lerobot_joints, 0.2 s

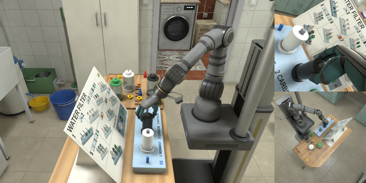R joints -62 -12 -21 124 -36 38 43, 383 211 117, 4 -8 -100, 95 32 1, 36, tips 13 13 104, 21 61 105, 6 62 105. Torso joints 458. Base. Camera 408 883 684, 2 -84 -55, -100 -2 0
{"j1.pos": -62.0, "j2.pos": -12.0, "j3.pos": -20.6, "j4.pos": 123.7, "j5.pos": -35.7, "j6.pos": 38.2, "j7.pos": 43.0, "grip.pos": 44, "thumb_x.pos": 12.8, "thumb_y.pos": 13.4, "thumb_z.pos": 104.4, "index_x.pos": 20.6, "index_y.pos": 61.3, "index_z.pos": 105.0, "middle_x.pos": 5.7, "middle_y.pos": 62.0, "middle_z.pos": 105.1, "t1.pos": 458.1, "forward.pos": 0.0, "left.pos": 0.0, "turn_left.pos": 0.0}

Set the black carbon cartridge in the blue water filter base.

{"j1.pos": -61.8, "j2.pos": -11.8, "j3.pos": -20.5, "j4.pos": 124.0, "j5.pos": -36.0, "j6.pos": 37.7, "j7.pos": 43.4, "grip.pos": 25, "thumb_x.pos": 13.6, "thumb_y.pos": 28.5, "thumb_z.pos": 101.5, "index_x.pos": 19.5, "index_y.pos": 54.1, "index_z.pos": 103.5, "middle_x.pos": 5.6, "middle_y.pos": 54.8, "middle_z.pos": 103.0, "t1.pos": 458.1, "forward.pos": 0.0, "left.pos": -0.1, "turn_left.pos": 0.0}
